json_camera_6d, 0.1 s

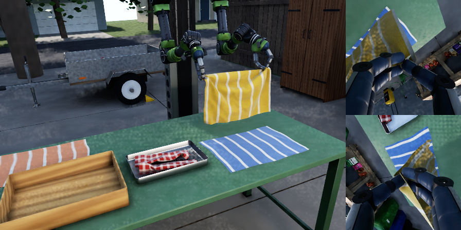R 147 -189 1275, 22 97 -6, 2 6 100, 0, tips 0 -5 142, 12 6 144, -12 7 145. L 497 -261 1401, 22 97 -7, 85 -23 -48, 0, tips 0 6 142, 12 -7 145, -12 -7 145. Base. Camera 673, -5 -92 -39
{"right": {"position": [0.147, -0.189, 1.275], "rotation": [-0.975, 0.224, 0.009, 0.023, 0.061, 0.998], "gripper": 0.000, "thumb": [0.000, -0.005, 0.142], "index": [0.012, 0.006, 0.144], "middle": [-0.012, 0.007, 0.145]}, "left": {"position": [0.497, -0.261, 1.401], "rotation": [0.478, -0.051, 0.877, 0.849, -0.229, -0.476], "gripper": 0.000, "thumb": [0.000, 0.006, 0.142], "index": [0.012, -0.007, 0.145], "middle": [-0.012, -0.007, 0.145]}, "base": [0.000, 0.000, 0.000]}

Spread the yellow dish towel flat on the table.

{"right": {"position": [0.146, -0.185, 1.277], "rotation": [-0.975, 0.221, 0.012, 0.026, 0.064, 0.998], "gripper": 0.001, "thumb": [0.000, 0.001, 0.139], "index": [0.012, 0.001, 0.143], "middle": [-0.012, 0.001, 0.142]}, "left": {"position": [0.497, -0.258, 1.403], "rotation": [0.478, -0.051, 0.877, 0.849, -0.229, -0.476], "gripper": 0.000, "thumb": [0.000, -0.001, 0.139], "index": [0.012, -0.001, 0.142], "middle": [-0.012, -0.001, 0.142]}, "base": [0.000, 0.000, 0.000]}
